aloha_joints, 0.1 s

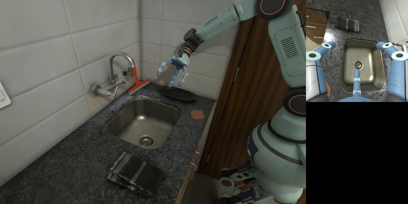R joints 23 23 98 57 70 -19, 518 -11 1102, 26 72 -65, 86 -47 -18, 109, tips 0 -64 147, 53 31 147, -53 31 147. Torso joints 289. Camera 370 712 1480, 25 -78 -57, -95 -32 2
[0.397, 0.393, 1.716, 0.996, 1.224, -0.326, 0.76, 0.000, -0.064, 0.147, 0.053, 0.031, 0.147, -0.053, 0.031, 0.147, 0.289]

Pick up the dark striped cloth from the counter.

[0.260, 0.370, 1.727, 0.877, 1.073, -0.176, 0.71, 0.000, -0.057, 0.147, 0.050, 0.029, 0.147, -0.050, 0.029, 0.147, 0.289]
